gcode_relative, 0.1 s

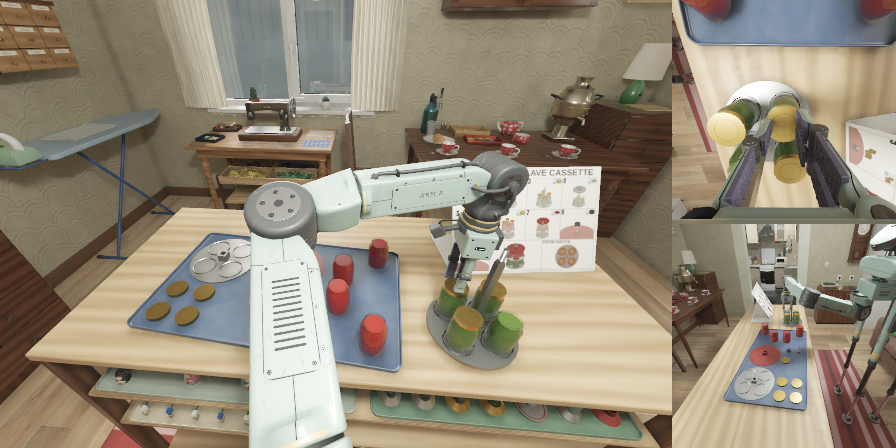R 680 -233 124, 0 0 -100, 100 -9 0, 30. Base. Camera 244 6 559, 82 6 -57, 7 -100 0

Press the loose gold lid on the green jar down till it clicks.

G91 G1 X0.0 Y0.0 Z-3.0
